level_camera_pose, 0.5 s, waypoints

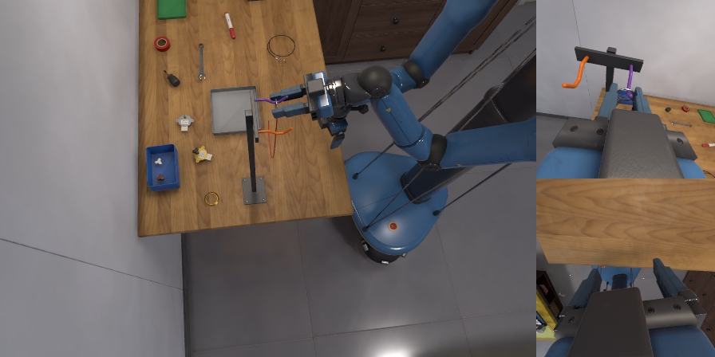R 219 1122 569, 0 100 0, -35 0 94, 94. L 31 756 452, -96 26 -11, -12 0 99, 30. Base. Camera 1263, 1 94 34, 100 -1 0
R555780392500600500465500594094 L508689363404526489488500599030 B500500500

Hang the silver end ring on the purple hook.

L508689363404526489488500599050
